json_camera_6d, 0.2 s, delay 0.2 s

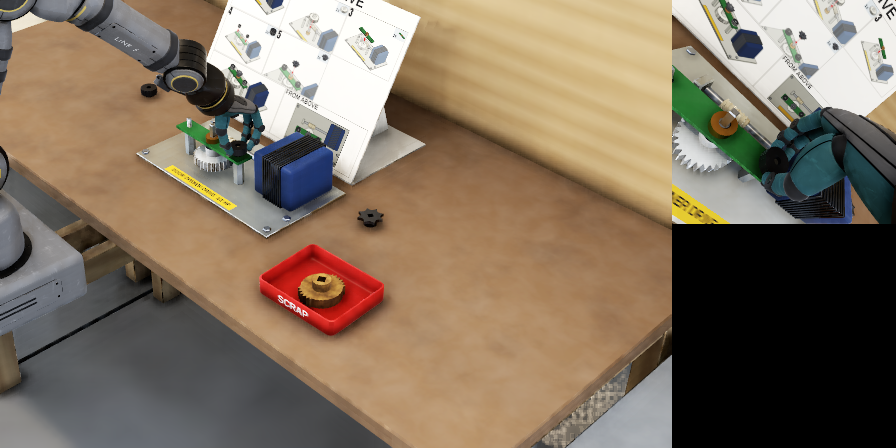R -161 -129 1848, -3 81 58, 74 -37 56, 22, tips 12 21 104, 21 56 105, 5 56 105. Base. Camera 1058, 2 -81 -58
{"arm": {"position": [-0.161, -0.129, 1.848], "rotation": [-0.671, -0.451, 0.589, 0.741, -0.374, 0.558], "gripper": 0.022, "thumb": [0.012, 0.021, 0.104], "index": [0.021, 0.056, 0.105], "middle": [0.005, 0.056, 0.105]}, "base": [0.000, 0.000, 0.000]}

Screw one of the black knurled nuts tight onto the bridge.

{"arm": {"position": [-0.162, -0.128, 1.848], "rotation": [-0.187, -0.577, 0.795, 0.982, -0.085, 0.169], "gripper": 0.008, "thumb": [0.015, 0.034, 0.101], "index": [0.018, 0.046, 0.103], "middle": [0.005, 0.049, 0.103]}, "base": [0.000, 0.000, 0.000]}
